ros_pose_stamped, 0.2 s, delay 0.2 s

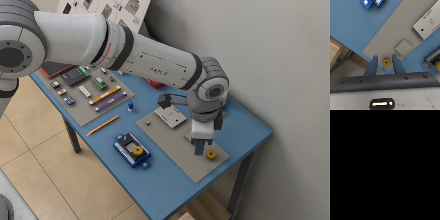R 557 -235 63, 0 1 -100, 73 68 0, 37. Camera 145 -549 792, 44 47 -76, 73 -69 0
pose: {position: {x: 0.5571, y: -0.2345, z: 0.0628}, orientation: {x: -0.398, y: -0.918, z: -0.003, w: 0.002}}
gripper: {position: 0.0365}

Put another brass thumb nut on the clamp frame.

pose: {position: {x: 0.5830, y: -0.2579, z: 0.0397}, orientation: {x: -0.204, y: -0.979, z: -0.004, w: 0.000}}
